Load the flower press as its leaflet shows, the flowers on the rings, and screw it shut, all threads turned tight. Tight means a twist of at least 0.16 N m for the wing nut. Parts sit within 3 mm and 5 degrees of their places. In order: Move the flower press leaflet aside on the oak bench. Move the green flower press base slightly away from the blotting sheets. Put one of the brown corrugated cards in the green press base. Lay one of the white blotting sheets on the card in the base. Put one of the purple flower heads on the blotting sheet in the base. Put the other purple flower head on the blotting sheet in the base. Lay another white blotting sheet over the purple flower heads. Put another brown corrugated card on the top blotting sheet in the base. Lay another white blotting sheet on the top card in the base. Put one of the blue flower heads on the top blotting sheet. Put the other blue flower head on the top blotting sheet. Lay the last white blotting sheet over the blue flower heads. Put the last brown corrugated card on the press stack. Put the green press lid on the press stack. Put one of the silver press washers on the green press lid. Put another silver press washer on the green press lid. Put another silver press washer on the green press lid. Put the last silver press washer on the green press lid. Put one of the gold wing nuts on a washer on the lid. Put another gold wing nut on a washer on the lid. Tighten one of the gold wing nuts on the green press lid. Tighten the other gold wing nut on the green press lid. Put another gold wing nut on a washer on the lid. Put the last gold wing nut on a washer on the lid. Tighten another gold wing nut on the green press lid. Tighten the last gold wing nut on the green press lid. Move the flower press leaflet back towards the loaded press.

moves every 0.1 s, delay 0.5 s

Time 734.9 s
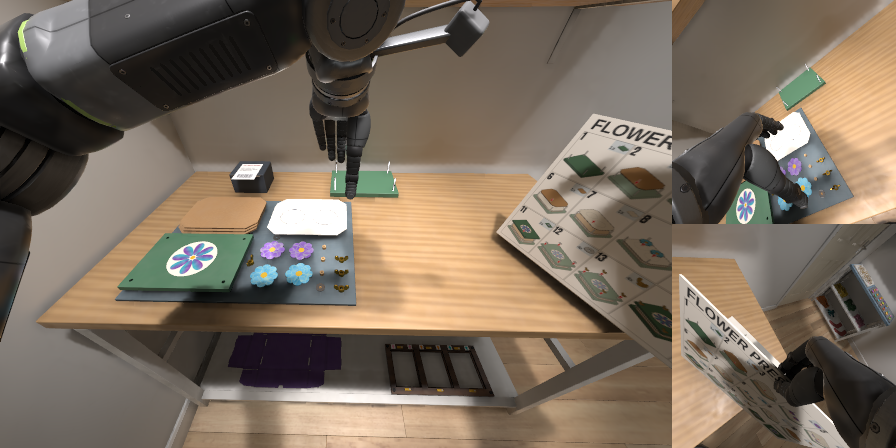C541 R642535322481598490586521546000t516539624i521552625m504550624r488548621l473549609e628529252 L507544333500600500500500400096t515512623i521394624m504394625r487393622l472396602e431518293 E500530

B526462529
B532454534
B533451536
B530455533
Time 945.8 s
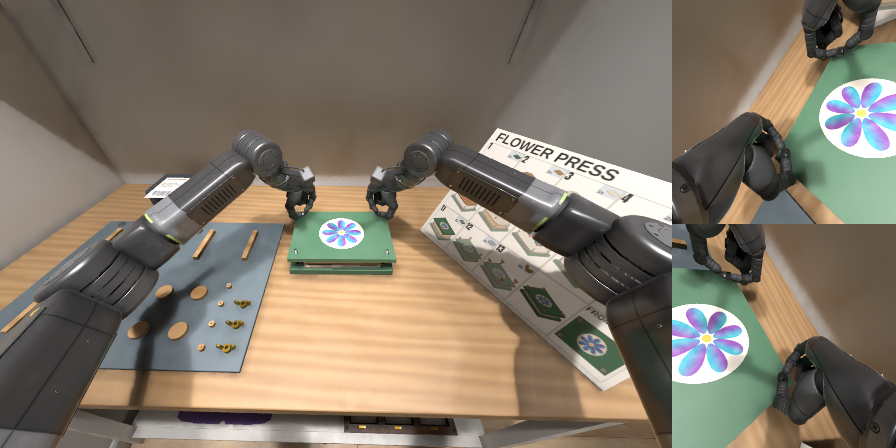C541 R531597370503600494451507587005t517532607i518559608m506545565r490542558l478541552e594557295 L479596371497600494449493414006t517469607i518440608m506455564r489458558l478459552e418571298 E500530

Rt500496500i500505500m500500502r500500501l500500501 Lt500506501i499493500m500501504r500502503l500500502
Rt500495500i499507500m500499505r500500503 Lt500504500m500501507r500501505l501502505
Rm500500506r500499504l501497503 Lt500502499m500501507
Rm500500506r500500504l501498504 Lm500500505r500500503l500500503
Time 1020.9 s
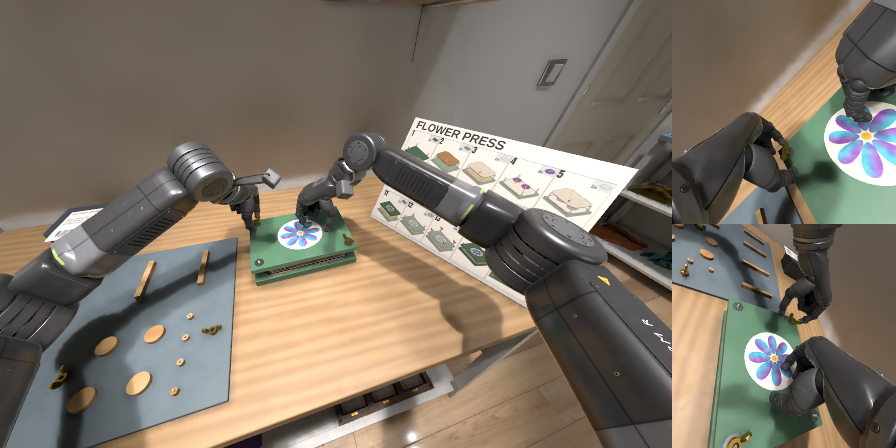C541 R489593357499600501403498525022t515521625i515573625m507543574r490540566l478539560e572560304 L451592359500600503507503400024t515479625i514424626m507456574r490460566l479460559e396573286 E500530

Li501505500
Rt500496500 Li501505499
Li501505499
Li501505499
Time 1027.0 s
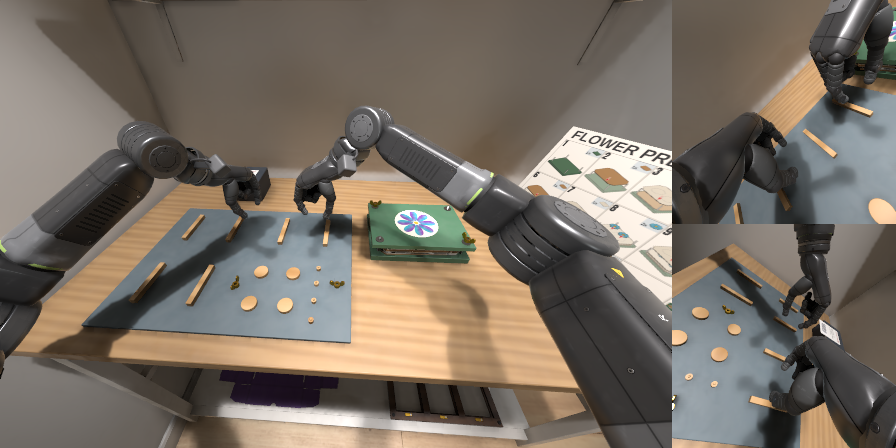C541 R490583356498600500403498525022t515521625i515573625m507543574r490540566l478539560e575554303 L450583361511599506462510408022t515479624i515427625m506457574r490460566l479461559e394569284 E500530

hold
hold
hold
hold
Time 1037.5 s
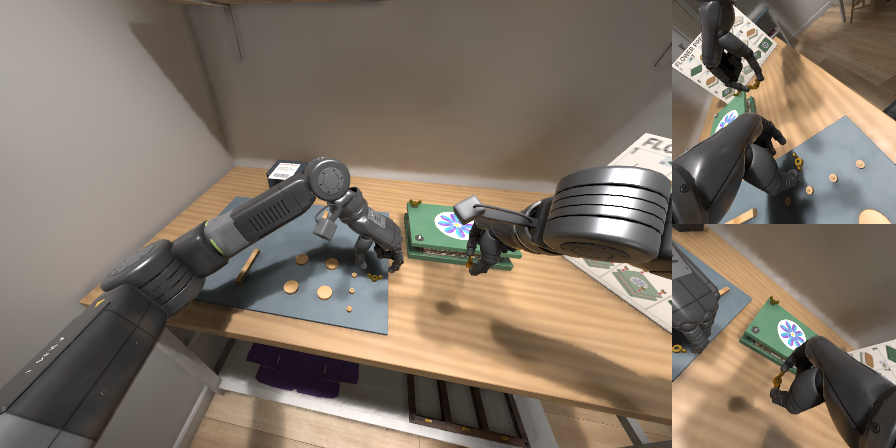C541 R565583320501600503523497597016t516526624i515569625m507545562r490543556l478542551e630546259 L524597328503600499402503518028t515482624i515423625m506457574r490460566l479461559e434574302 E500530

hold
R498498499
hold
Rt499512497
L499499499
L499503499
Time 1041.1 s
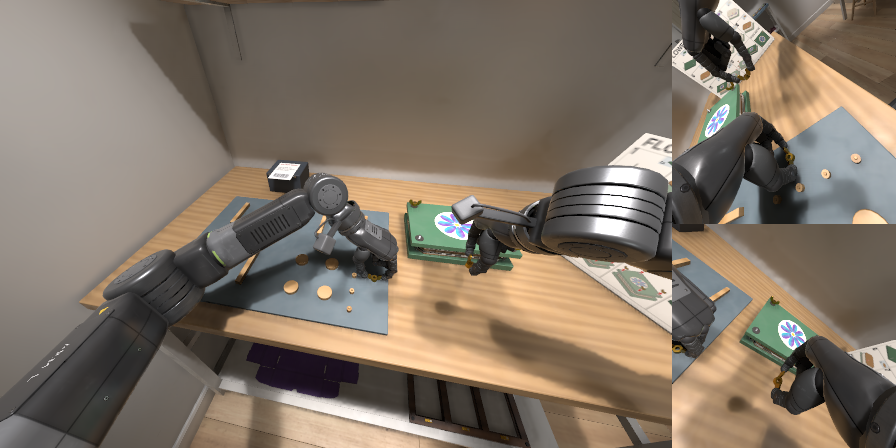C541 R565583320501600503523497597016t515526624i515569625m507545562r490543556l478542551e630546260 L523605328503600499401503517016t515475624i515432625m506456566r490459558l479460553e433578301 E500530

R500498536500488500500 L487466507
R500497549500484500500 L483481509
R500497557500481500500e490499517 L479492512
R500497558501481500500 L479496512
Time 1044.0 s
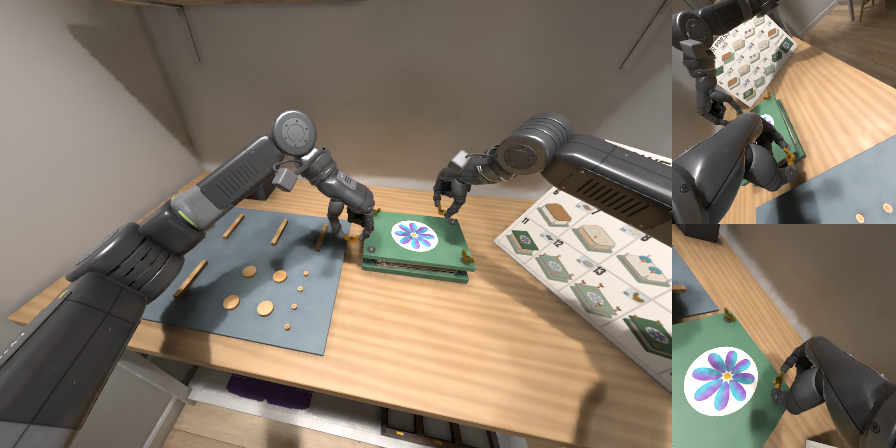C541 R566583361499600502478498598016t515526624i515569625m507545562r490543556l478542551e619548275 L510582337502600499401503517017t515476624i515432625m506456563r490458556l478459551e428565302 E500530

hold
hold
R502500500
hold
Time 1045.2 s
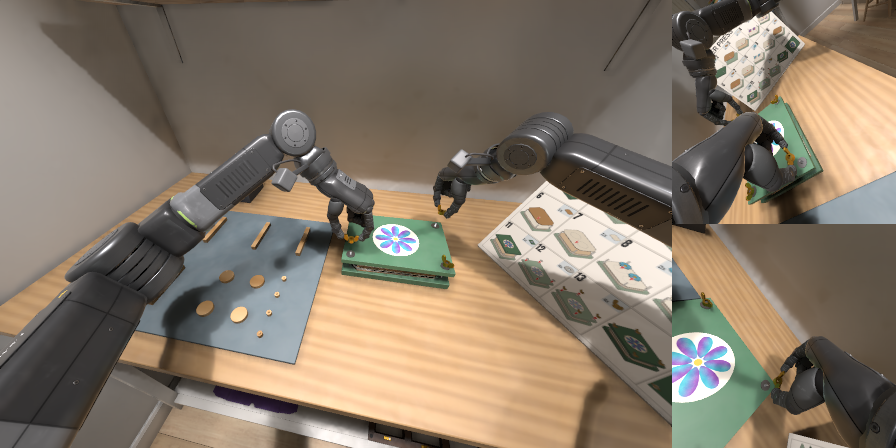C541 R566582361500600502478498598016t515526624i515569625m507545562r490543556l478542551e620548275 L510582337503600499401503517017t514475624i515432625m506455562r490457556l478459551e429565302 E500530

hold
R498505499500501500500 L499506499499498500500t502489498
R498512500500503501500 L499513499499497500500
R498517500500503501500 L498517499499496500500
R499516500500502501500 L498516500499497500500
R498512499500501501500 L499512499
R499508499 L500508498
L499503499
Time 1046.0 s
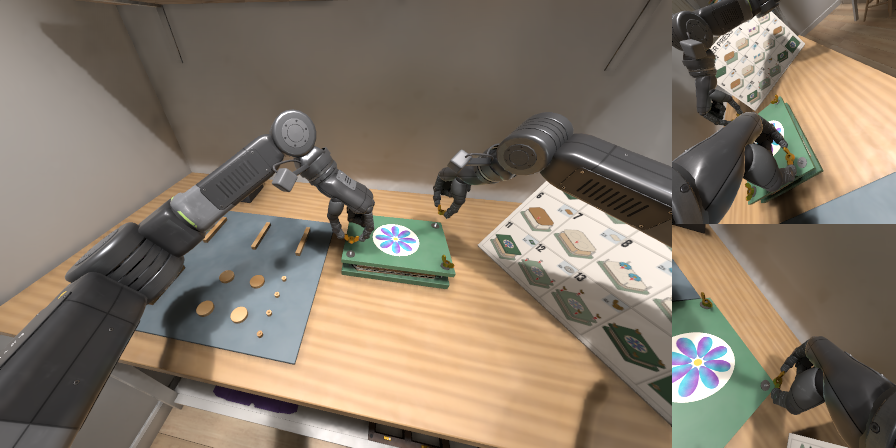C541 R566583361499600502479498598016t515526624i515569625m507545562r490543556l478542551e620548275 L510583337503600499401503516017t514475624i515431625m506455562r490457556l478459551e428565302 E500530

R499500498500501499500 L499501499500501500500
R498498499500508500500 L499499499500508500500
R498499499500515500500 L499499499500515500500
R499499499500520500500 L499499499500519500500
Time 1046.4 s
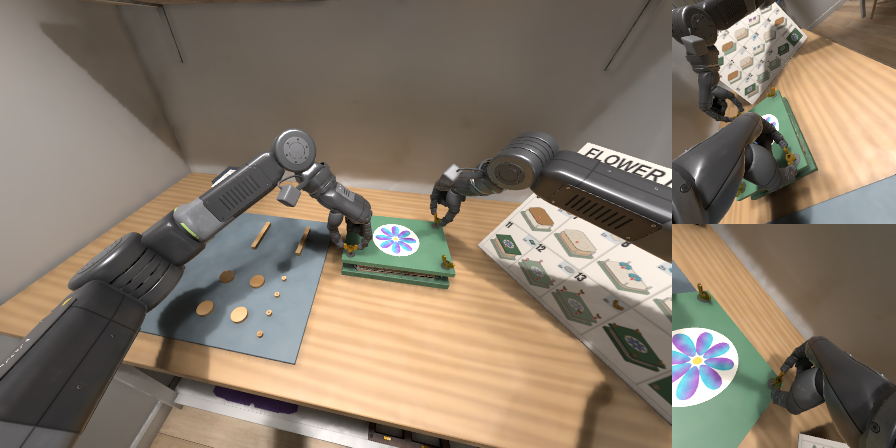C541 R566590361498600502482498598016t515526624i515569625m507545562r490543556l478542551e620551275 L510589337502600497401503512017t514475624i515431625m506455562r490457556l478459551e427570301 E500530

R499499499500520499500 L499499499500520500500
R499499499500519499500e492494508 L499499499500519500500
R499498499500515500500t501508498i501491498 L499499499500516500500t501492498i501509498
R499498499500510500500t501503500i501497500 L499499499500510500500t500497499i500503499
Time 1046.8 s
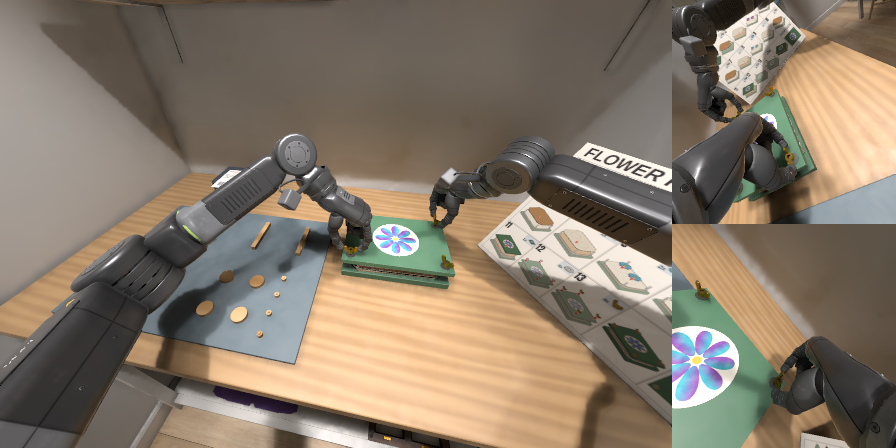C541 R565591361498600502486498599016t514526624i515569625m507545562r490543556l478542551e620552275 L510591337502600497401503516017t515475624i515431625m506455562r490457556l478459551e428570301 E500530

Rt500499500i500501500 Lt500501500i500499500
Rt500499500i500501500 Lt500501500
Rt500499500i499502500 Lt500502500i501499500
Rt501498500i500502500 Lt499502500i500498500
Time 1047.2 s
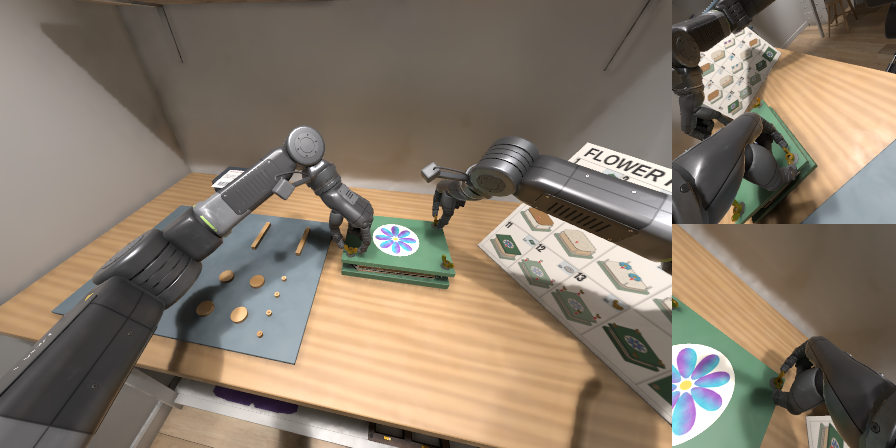C541 R565591361499600503512498599016t513526624i515569625m507545562r490543556l478542551e618550278 L510591337502600496409503541017t515475624i515431625m506455562r490457556l478459551e435568303 E500530

Rt500497500i500503500 Lt499503500i500497500
Rt500497500i500501500m500499502r500499501l500499501 Li500498500m500500501r500500501l500500501
Rt501498500m500499506r500499502 Lt500502500m500501505r500500503l500500503
Rr500498506l501498505 Lm500501506r500503505l500501503
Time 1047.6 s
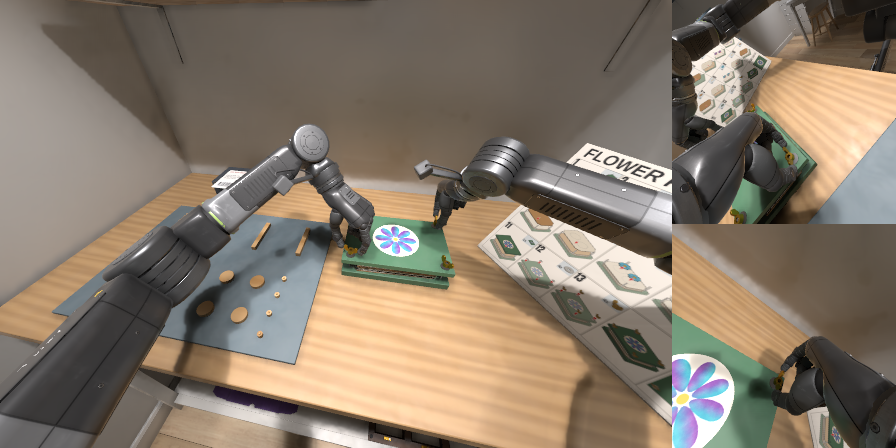C541 R565591361499600503521498598020t513523624i515571626m507545562r490543556l478542551e617550279 L510591337501600496413503549020t515477624i515429625m506455562r490457556l478459551e437568303 E500530

Rm500500506r500499504l501499504 Lm500500506r500502506l501502505
Rm499500506r500499507 Lm500500506r500501503l500501503
Ri500501500l500499504 Lm500501505r500500502l500500503
Rr500499503 Lr500500502
Rm500500502r500500501l501499502 Ll501500502
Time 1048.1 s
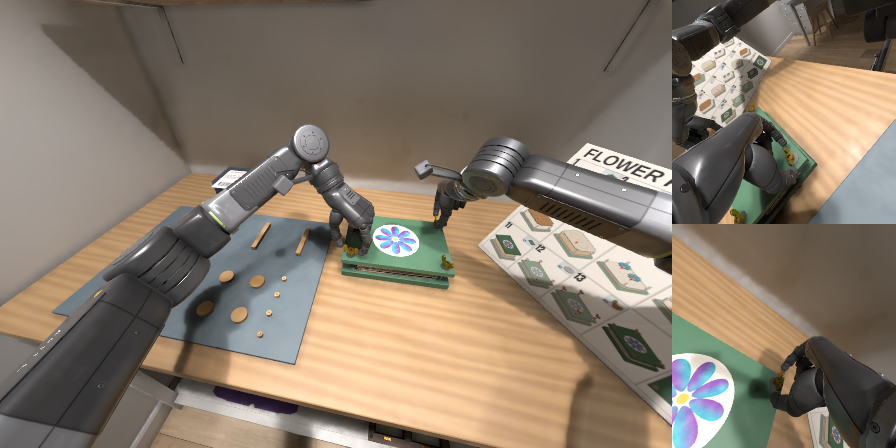C541 R565591361499600503521498598023t514520624i515573626m507544566r490542557l478541552e616550279 L510591337501600496413503548024t515479624i515426625m506455566r490458558l478459553e437568303 E500530

Rr500500501l501500501 Lm500500501r500500502
R498499499500499500500t500501500i500498500 L499495499t500498500i500503500r500500502l501501501
R497499499500497500500 L499487499500499500500t501492499i501508499m500500499r500500501l500501500
R497499498500496499500 L502483501500495500500t500497500i500503500m500500501r500500501l500501501
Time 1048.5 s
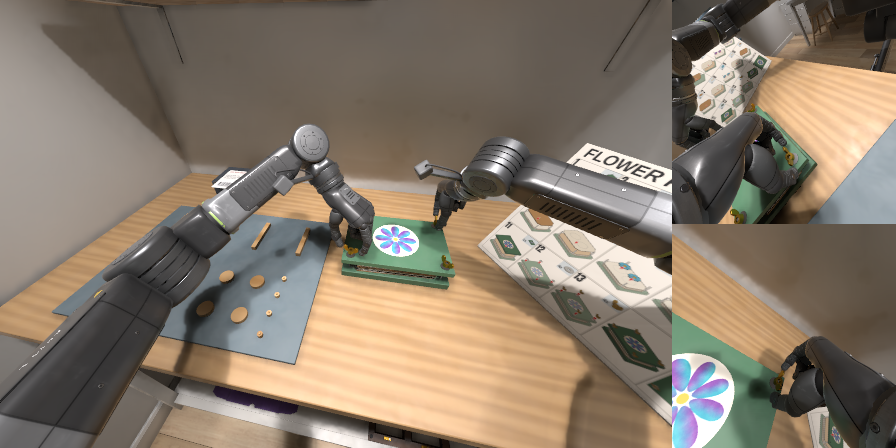C541 R565591361499600503521498598023t514520624i515574626m506544573r490540565l478539557e616550279 L510591337501600496413503548024t515480624i515426625m506456573r490460563l478460557e437568303 E500530

R497499498500496499500l500500501 L507488504501489500500t500502500i500498500m500500501
R496499498500495499500 L510496508501484500500i499496500
R496499499500495500500 L511499509501481500500e497498500
R496499499501495500500 L511500510501480500500e497498500
R496499499501495500500 L512500509501480500500e498498500
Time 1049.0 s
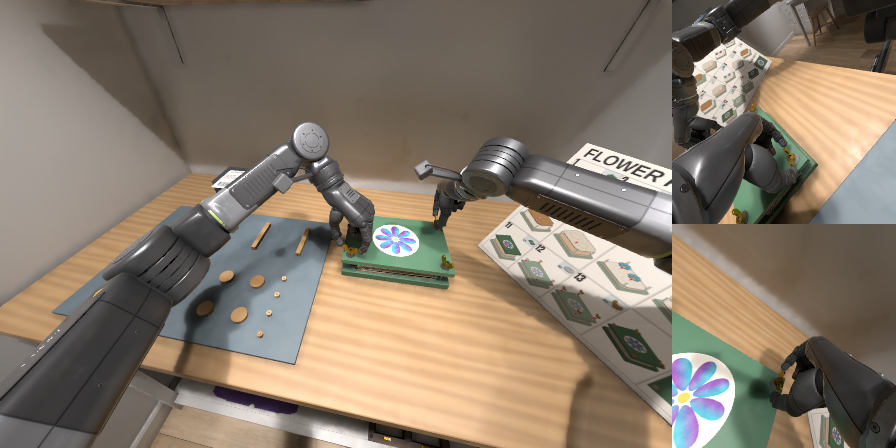C541 R565591361499600502519498598022t514521624i515573626m506543574r490540566l479539559e617550279 L510589337501600496412503548019t515477624i515430625m506457574r490460565l479461559e438567303 E500530

R496498499500495499500 L513500509501481500500
R496498499500495500500 L512500509501481500500
R496498498500495500500 L512500509501481499500
R498499495500495500500 L512500509501481499500
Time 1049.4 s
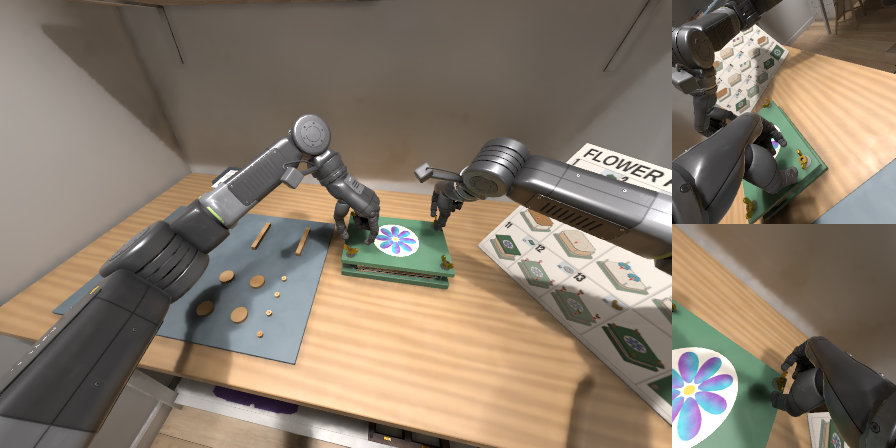C541 R564591361500600502513498599022t515521624i515573626m506543574r490540566l479539560e617550279 L513586340502600497405502531022t515479624i515428625m506457574r490460566l478461560e437565304 E500530

R499498494500495500500 L512500509501481500500
R500499493501495500500 L513500509501480500500
R501499492500495500500 L512504509501481500500
R501499492500495499500 L510511508501484500500
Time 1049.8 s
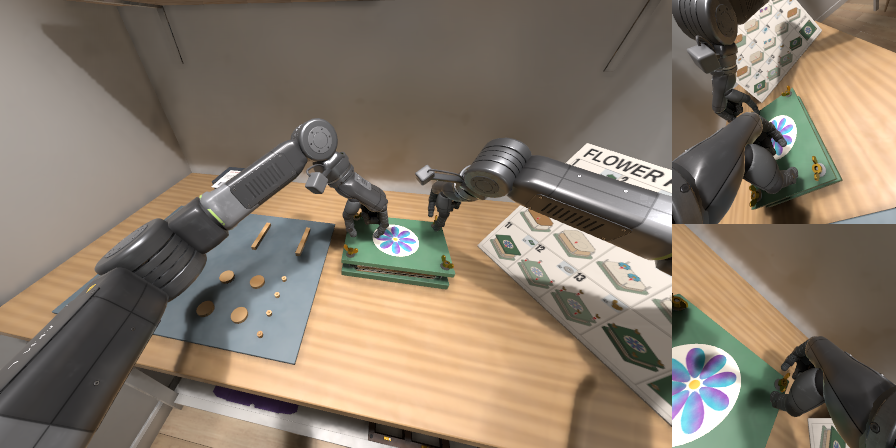C541 R563591361500600503506497600022t515521624i515573626m506543574r490540566l479539560e617550278 L519587344501600498400502504022t515479624i515428625m506457574r490460566l478461560e437564304 E500530

R500498494 L506516505501489500500
R499498497500498500500 L502519502501494500500
L500514500
R499499499 L499508499
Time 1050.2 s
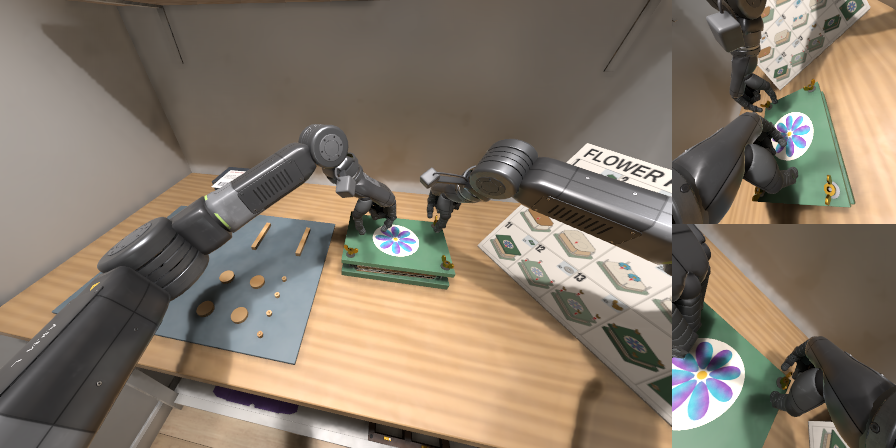C541 R563591359499600503499497600022t515521624i515573626m506543574r490540566l479539560e619551277 L524587348502600500403502478022t515479624i515428625m506457574r490460566l478461560e438564304 E500530

hold
Lt500500501
hold
Li500501500
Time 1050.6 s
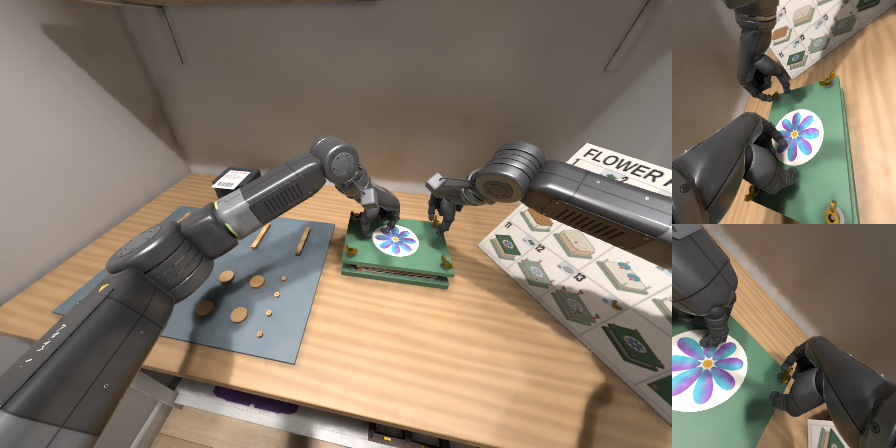C541 R563591357500600503494497600022t515521624i515573626m506543574r490540566l479539560e620551275 L527593351502600501407502462022t515479624i515428625m506457574r490460566l478461560e439566304 E500530

Li500500501
hold
Lt501500500
Li500500499
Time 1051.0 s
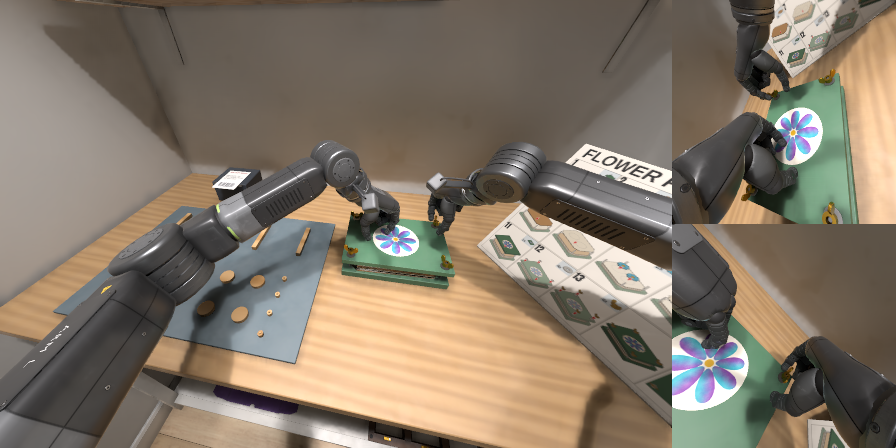C541 R563591358500600503494497600022t515521624i515573626m506543574r490540566l479539560e620551276 L527594352502600501408502462022t515479624i515428625m506457574r490460566l478461560e440567304 E500530

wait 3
Lt501501501
hold
R502498501500499500500
R507499505500496500500
R513499506500494500500
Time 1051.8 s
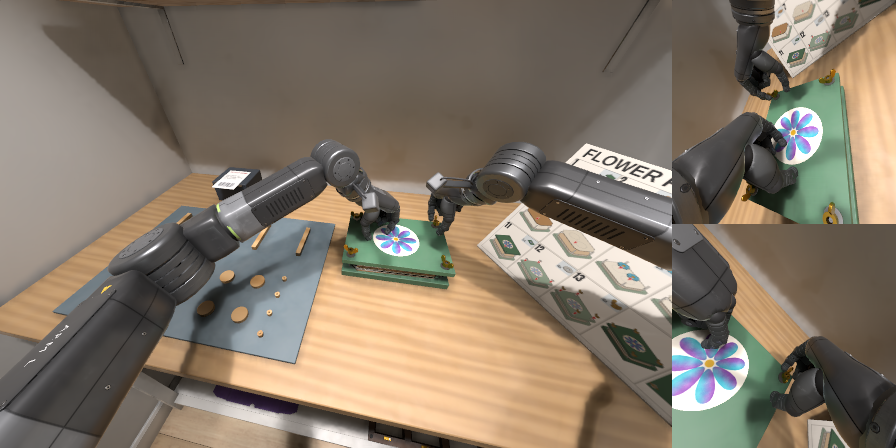C541 R563591358500600503494497600022t515521624i515573626m506543574r490540566l479539560e620551275 L527594352501600501408502462021t515478624i515428625m506457574r490460566l478461560e440566304 E500530

R516499501500492500500
R517499494501493500500
R515499488501493500500 Lt500502501
R509499484500493500500
R502499483500492499500
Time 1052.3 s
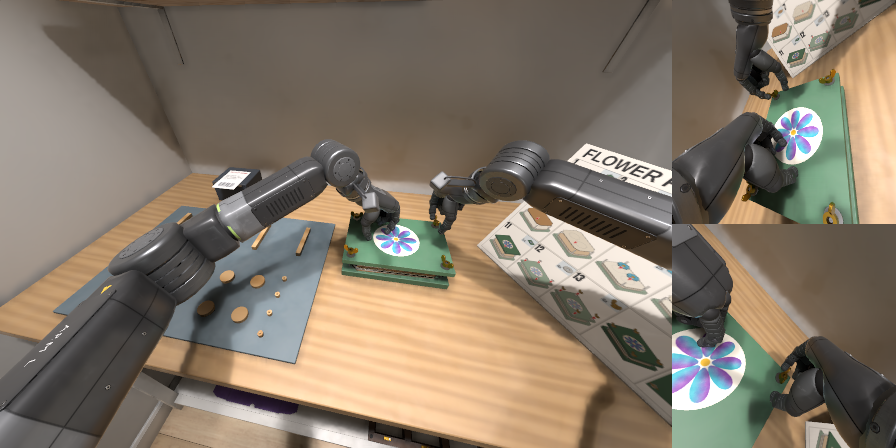C541 R565591359499600503490497600022t515521624i515572626m506543574r490540566l479539560e620551275 L527594352501600501408502462021t515478624i515428625m506457574r490460566l478461560e440566304 E500530

R495499484500492500500i500495499 Lt500502500
R489499487500492500500
R485499493499492500500i501494499e498497503
R483499499499492500500i501495499 Le498501500
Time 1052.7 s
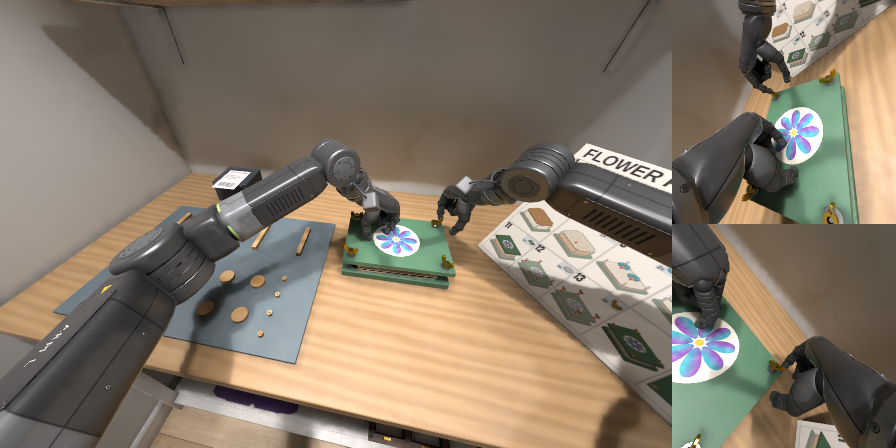C541 R571591357499600503480497598023t515521624i515575626m506544574r490540566l479539560e624553270 L527594351501600501408502462021t515478625i515428625m506457574r490460566l478461560e440566304 E500530

R483499505500492500500
R487499511500492500500
R493500515500492500500i500502501
R500500517500493500500i500504501
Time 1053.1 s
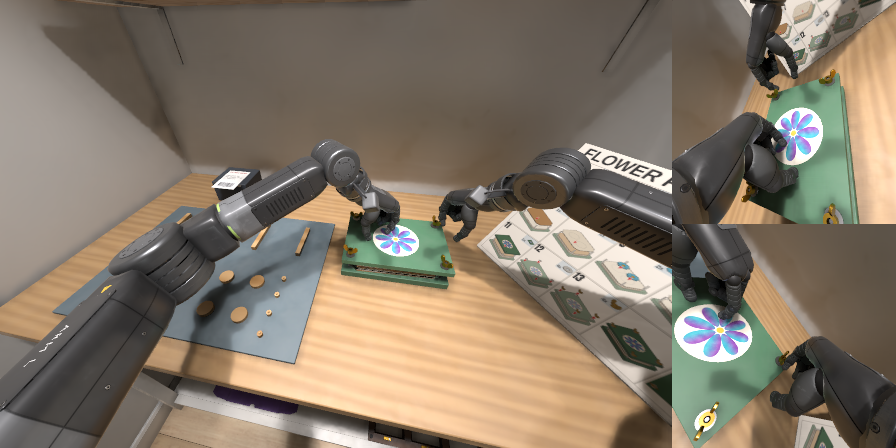C541 R569591352499600503471497596022t515521624i514573625m506544574r490540566l479539560e627553266 L527594351501600501408502462022t515479624i515428625m506457574r490460566l478461560e440566304 E500530

R506500516500493500500i500506501
R512499514500492500500i499506501
R516499508500492500500i499507501
R518499502501493500500i498506501
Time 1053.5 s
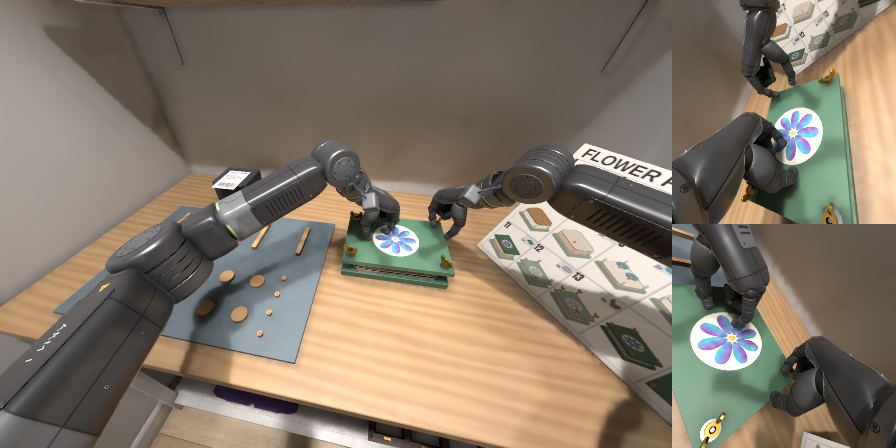C541 R564591354499600503460497592019t515521624i516567624m506544574r490540566l479539560e624553270 L527594352501600501408502462021t515478624i515428625m506457574r490460566l478461560e439566304 E500530

R518499495501493500500
R515499490500493500500
R510499486500493499500i499497500
R503499484500493499500i500495500
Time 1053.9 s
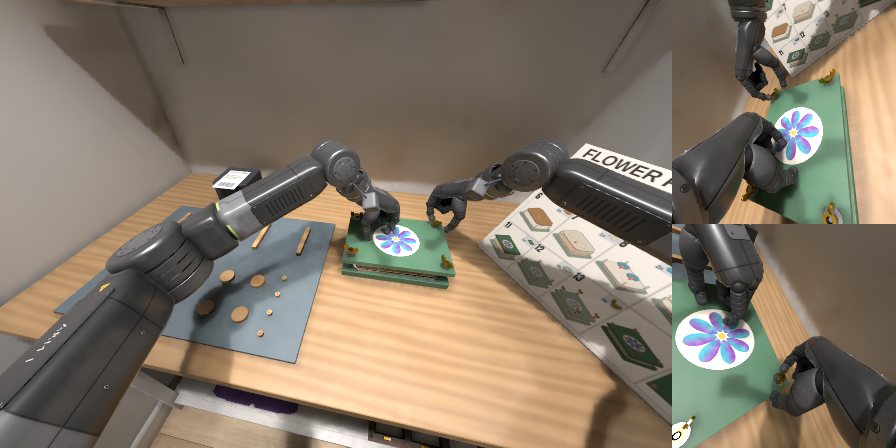C541 R567591360498600502451497587021t515521624i516571625m506544574r490540566l479539560e622553273 L527594352501600501408502462021t515478624i515428625m506457574r490460566l478461560e440566304 E500530

R497499484500493500500i500493499
R491499486499492500500i501491499
R486499491499492500500i502490499 Lt499502501
R481499496499492500500i502492499
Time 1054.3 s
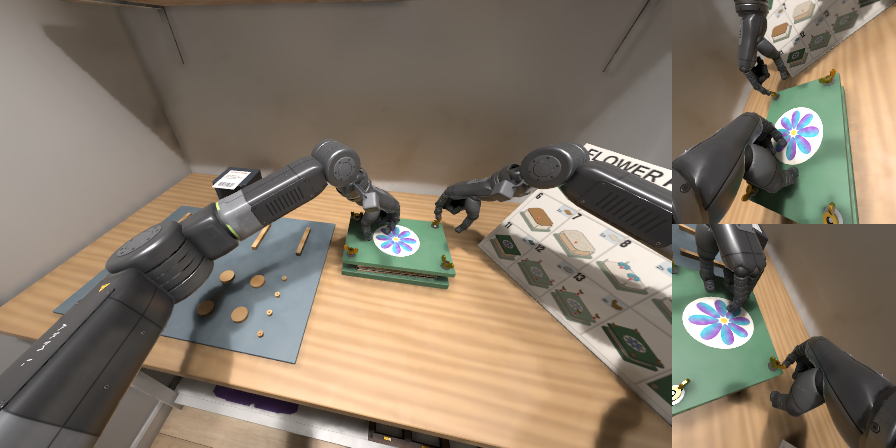C541 R573591358498600502442497581025t515521624i514579626m506544574r490540566l479539560e624555270 L527594351501600501408502462022t515479624i515428625m506457574r490460566l478461560e440565304 E500530

R482500503500492500500i501496499
R485500510500492500500i501500500
R492500515500492500500i500503501e487498518
R498500517500492500500i500506502 L498506500t500502500
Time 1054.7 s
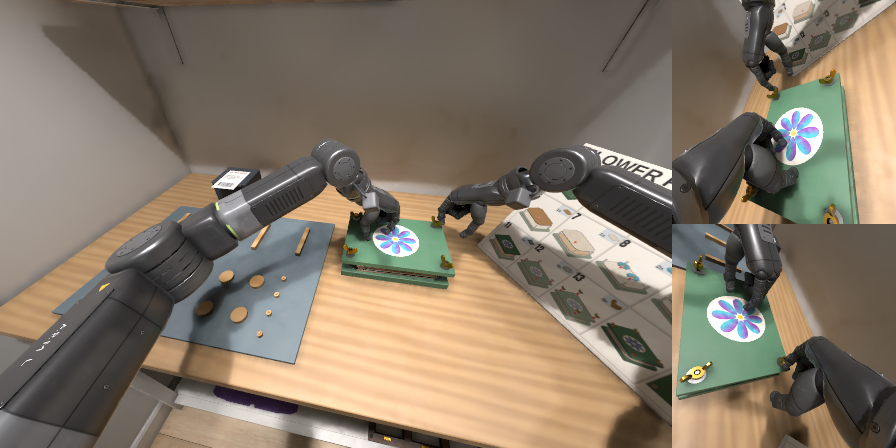C541 R572591353498600503435497576023t514521624i514574625m506543574r490540566l479539560e626556267 L527594351501600501408501462022t515479624i515428625m506457574r490460566l478461560e439565304 E500530

R505500516500492499500i499507502
R510500514500493499500i499508501 Lt500502500
R514499510500493500500
R518499504500493500500i498504500
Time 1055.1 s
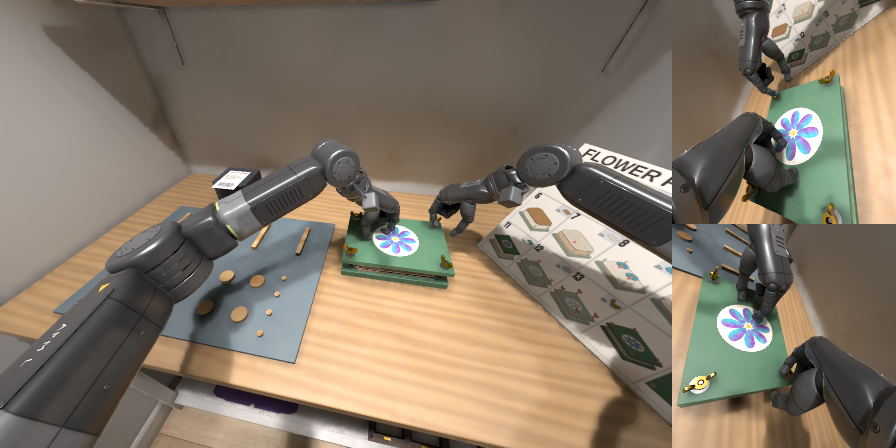C541 R567591355497600502428496569018t514521624i516565624m506543574r490540566l479539560e623556272 L527594352501600501408502462022t515478625i515428625m506457574r490460566l478461560e439566304 E500530

R518499497500493500500
R515499491500493499500
R509499487500493500500i500496499 Lt500503501
R504499485500492500500i500494499
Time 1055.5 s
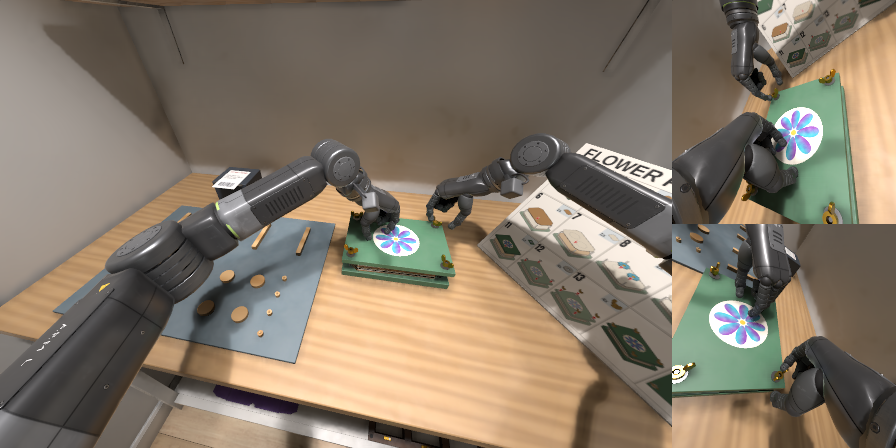C541 R569592362497600502420497560022t515521624i516573626m506544574r490540566l479539560e619556277 L527594352501600501408502462021t515478624i515428625m506457574r490460566l478461560e440565304 E500530

R497499485500492500500i501492499
R491499486500492499500i501491499
R485499490499492499500i502492500 Lt499502501
R481499496499492500500i501495500
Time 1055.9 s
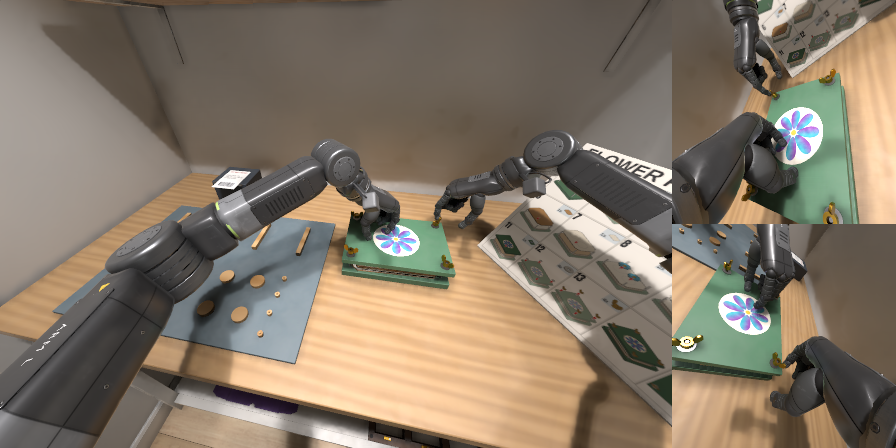C541 R575592360497600502414497552025t514521624i514579626m506544574r490540566l479539560e619557277 L527594351501600501408502462022t515479624i515428625m506457574r490460566l478461560e440565304 E500530

R481500503499492500500i501499500
R484500510500492500500i500503501 Lt500501500
R489500514500492500500i500505501
R495500517500492500500i499507501e480496519
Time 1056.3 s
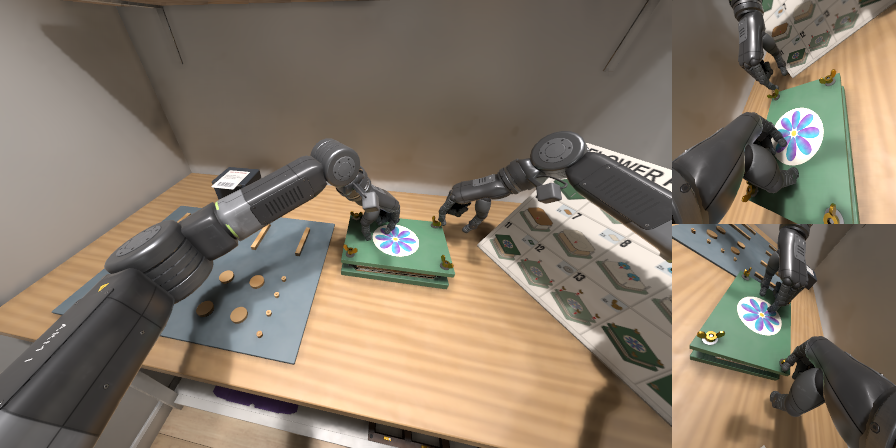C541 R574592356497600502410497543021t514521624i514571625m506543574r490540566l479539560e620557275 L527594351501600501408502462023t515479625i515428625m506457574r490460566l478461560e439565304 E500530

R501500517500492500500i499508501
R508499516500493499500i499508501 Lt501502500
R513499512500493499500i499505501
R516498506501493499500
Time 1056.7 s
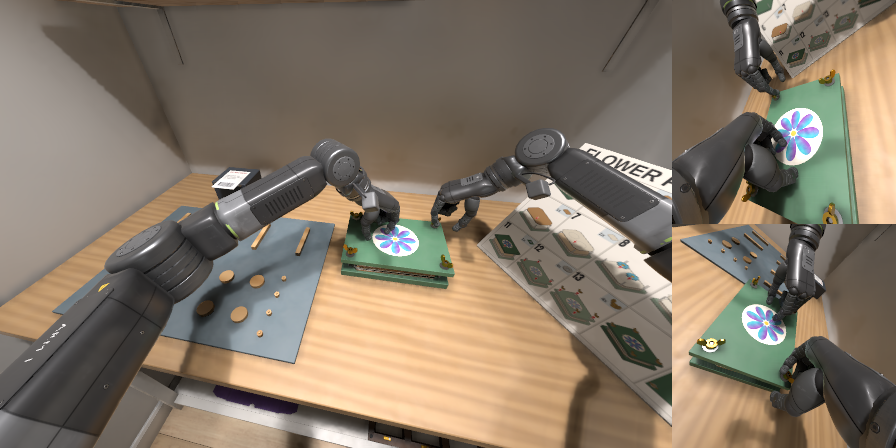C541 R568592358497600501406497533018t514521624i516565624m506544574r490540566l479539560e617558279 L527594352501600501408502462022t515479625i515428625m506457574r490460566l478461560e439565304 E500530

R516499498501493500500i499498500 Lt500502501
R514499492500493500500i499496499
R510499487500493500500i500494499
R504499485500492499500i501492499 Lt499502501
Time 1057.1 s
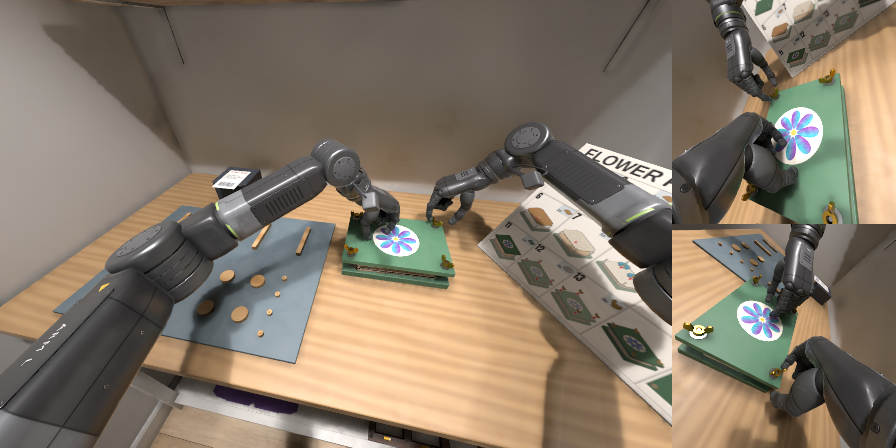C541 R570592364497600500403497523023t515521624i516575626m506544574r490540566l479539560e609557286 L527594351501600501408502462021t515478624i515428625m506457574r490460566l478461560e440565304 E500530

R497499484500494499500i501492499
R490499485499496500500i502492499
R485499488
R481500494
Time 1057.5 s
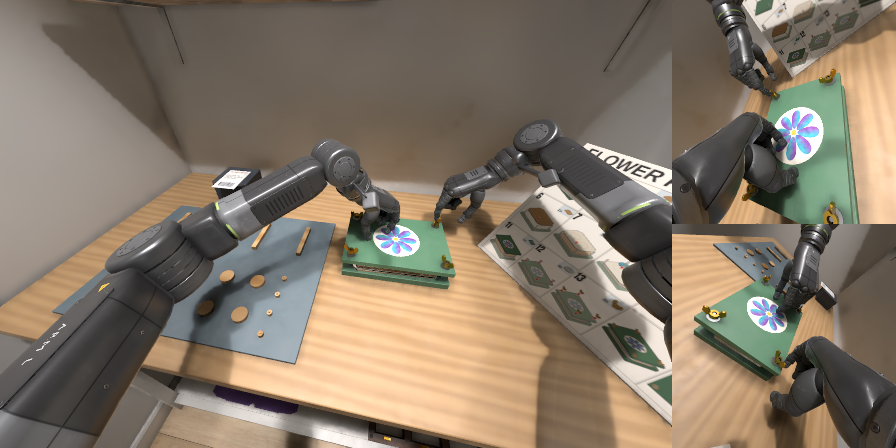C541 R575592364496600501401496514025t514521624i514579626m506544574r490540566l479539560e607556288 L527594351501600501408502462022t515479624i515428625m506457574r490460566l478461560e440565304 E500530

R481500502i500503501 Lt500501500
R483500508i500505501
R489500512i499506501 Lt501501500
R497500514i499507501
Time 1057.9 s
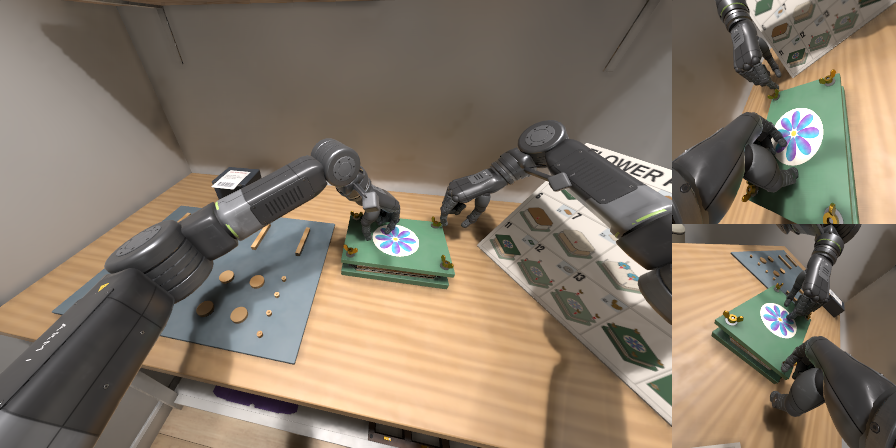C541 R575592358497600500400497506020t514521624i515568624m506543574r490540566l479539560e610557286 L527594351501600501408502462022t515479625i515428625m506457574r490460566l478461560e439565304 E500530

R501499513i498507501
Ri498506501
hold
hold
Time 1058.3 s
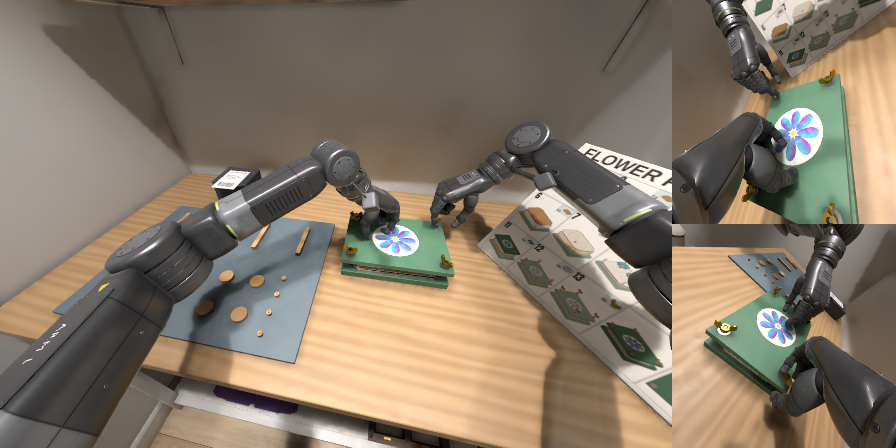C541 R568592359496600500400496506019t515521624i516567624m506544574r490540566l479539560e609558287 L527594351501600501408502462022t514479624i515428625m506457574r490460566l478461560e439565304 E500530

hold
Ri499499500
Ri499498500
Ri500497499
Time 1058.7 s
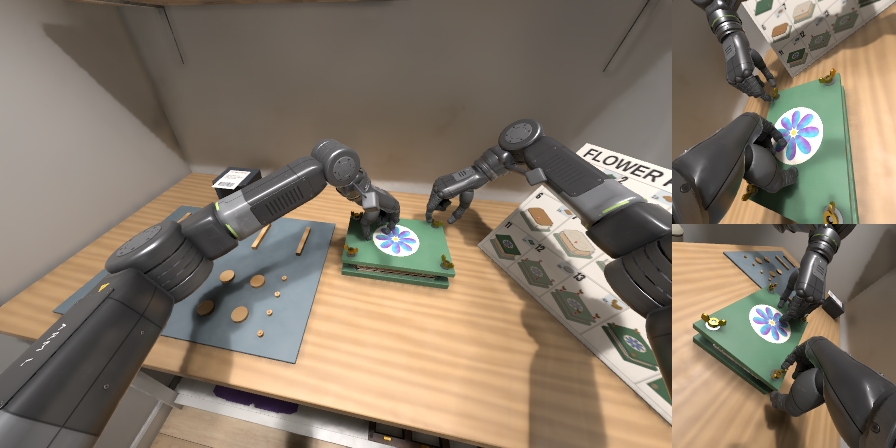C541 R569592363496600500400496506023t515521624i515575626m506544574r490540566l479539560e604557291 L527594351501600501408502462022t515478624i515428625m506457574r490460566l478461560e440565304 E500530

Ri500497499
Ri500496499
hold
Ri500496500
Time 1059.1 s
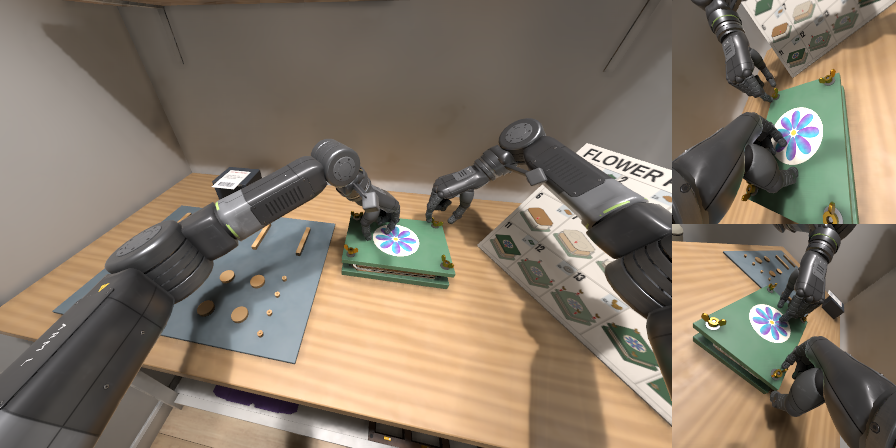C541 R569592363497600500400497506023t514521624i515576626m506544574r490540566l479539560e604557291 L527594351501600501408502462022t515479624i515428625m506457574r490460566l478461560e439565304 E500530

Ri500496500
Ri500495500
hold
Ri500495499
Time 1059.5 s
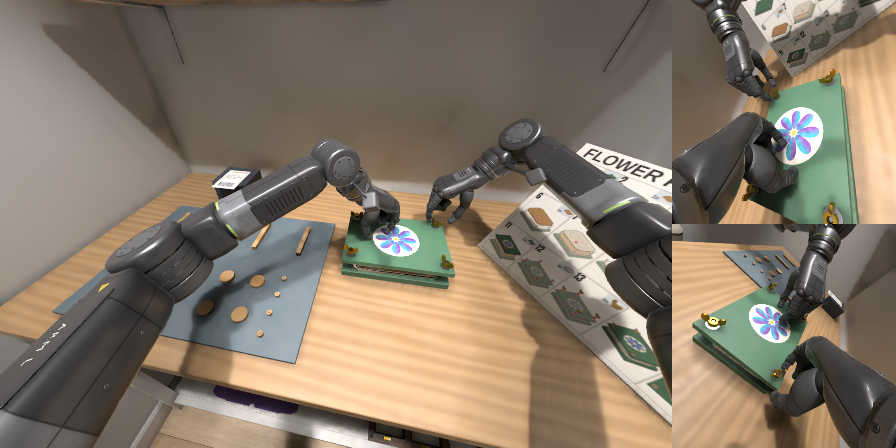C541 R569592363497600500400497506023t514521624i515574625m506544574r490540566l479539560e604557290 L527594351501600501408502462022t515479624i515428625m506457574r490460566l478461560e440565304 E500530

Ri500495499
Ri500495499
Ri500495499
hold
hold
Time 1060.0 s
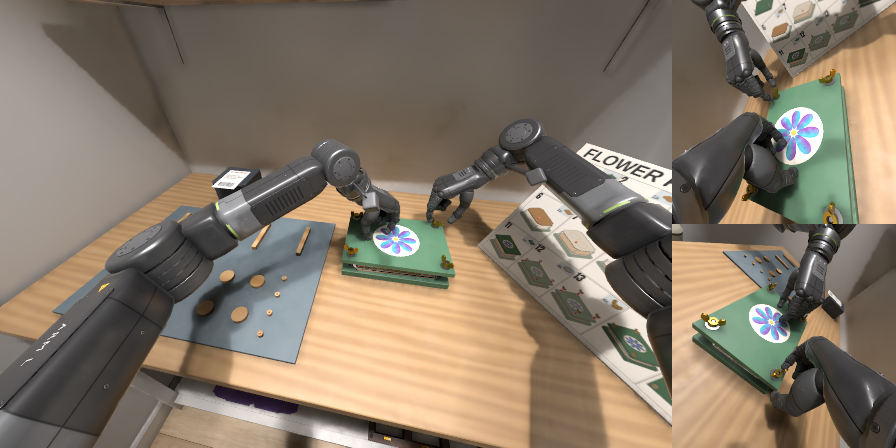C541 R569592363497600500400497506022t514521624i515574626m506544574r490540566l479539560e604557290 L527594351501600501408502462022t515479624i515428625m506457574r490460566l478461560e440565304 E500530

hold
hold
hold
R499499499500500501500
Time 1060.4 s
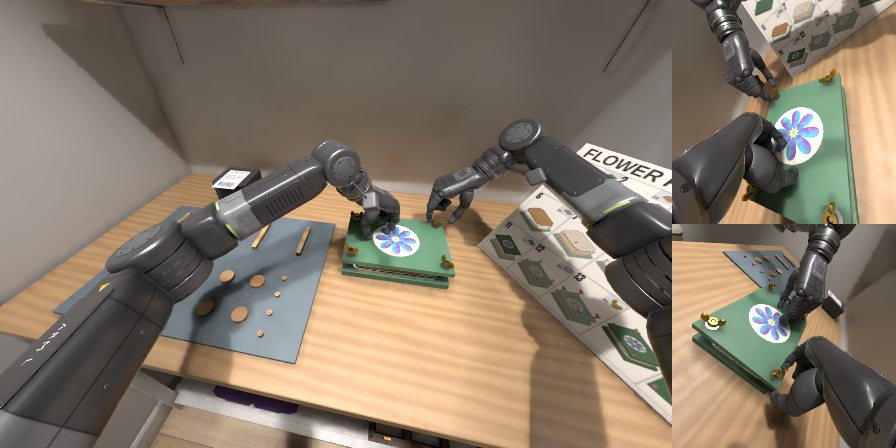C541 R569592363496600500400497506022t514521624i515573625m506544574r490540566l479539560e604557290 L527594351501600501408502462022t515479624i515428625m506457574r490460566l478461560e440565304 E500530

R497500498500500502500t501503500i500498500
R496500498500500503500t501508500i500499500
R496500498501500503500t501504499i501496499
R495500498501500503500t501517495i502481495m500500498r500500498l500501498
R495500497500500503500t503531488i505467488m500500497r500500497l501500497e503501498 Lt500502501
R495500497500500504500t499499502i499505502m500500501r500500501l500500501e503500498
R498501498500502503500t499491504i499505503m500500502r500500501l500500501e504502497
